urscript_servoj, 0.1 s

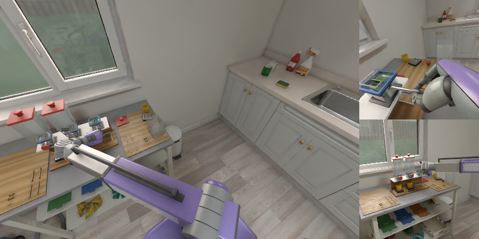R joints -31 84 179 -58 -80 152, 760 209 199, 73 -8 -68, -10 -99 0, 0, tips 15 38 122, 16 61 122, 7 32 70, -8 29 64, -17 31 56. Torso joints 692. Base. Camera 23 125 874, 58 -41 -71, -58 -82 0
servoj([-0.5342, 1.4698, 0.179, -1.0042, -1.4026, 2.6484])
rq_move(255)
set_thumb([0.015, 0.038, 0.122])
set_index([0.016, 0.061, 0.122])
set_middle([0.007, 0.032, 0.070])
set_ring([-0.008, 0.029, 0.064])
set_little([-0.017, 0.031, 0.056])
set_torso([0.692])
set_base([0.000, 0.000, 0.0000])

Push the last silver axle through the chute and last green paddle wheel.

servoj([-0.5335, 1.4693, 0.183, -1.0125, -1.4081, 2.6551])
set_thumb([0.017, 0.053, 0.116])
set_index([0.018, 0.048, 0.119])
set_ring([-0.008, 0.029, 0.063])
set_little([-0.017, 0.031, 0.057])
